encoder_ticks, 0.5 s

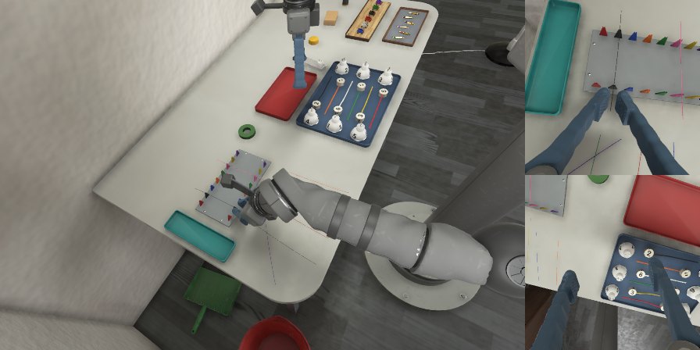R joints 85 53 -76 99 132 -122 101, 535 -293 229, 0 5 -100, -24 -97 -4, 102. L joints 61 6 -60 50 72 -64 12, 759 -19 46, 44 -38 -81, -65 -76 0, 10. Camera 676 312 688, 1 -55 -84, -98 16 -12
3012,2652,1182,3175,3552,664,3200,102,2741,2119,1364,2622,2867,1325,2185,10

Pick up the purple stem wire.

2943,2515,1191,3063,3413,887,3377,68,2780,2161,1355,2670,2920,1107,2375,13
